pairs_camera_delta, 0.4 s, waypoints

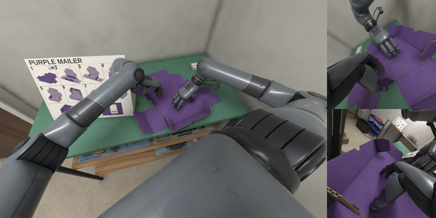R 121 -27 681, -1 58 81, -88 38 -28, 87, tips 17 -5 124, 28 98 125, 6 100 123, -17 99 121. L -52 -68 637, -1 59 81, -88 37 -28, 35, tips 17 -21 124, 26 -73 125, 6 -72 124, -15 -73 121. Base. Head -35 55. Camera 558, 0 -58 -82

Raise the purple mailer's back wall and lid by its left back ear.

R: position x=+3 y=+7 z=+10 rotation rx=-0.5 ry=+0.9 rz=-0.6 grip=-1 thumb thumb_x=+0 thumb_y=+0 thumb_z=+0 index index_x=+0 index_y=+0 index_z=+0 middle middle_x=+0 middle_y=-1 middle_z=+1 ring ring_x=+0 ring_y=-1 ring_z=+0 | L: position x=+0 y=+10 z=+21 rotation rx=+3.1 ry=-1.0 rz=+0.8 thumb thumb_x=+0 thumb_y=+0 thumb_z=+0 index index_x=+0 index_y=-1 index_z=+0 middle middle_x=+0 middle_y=+0 middle_z=+0 ring ring_x=+0 ring_y=+0 ring_z=+0 | base forward=+0 left=+0 turn_left=+0.0
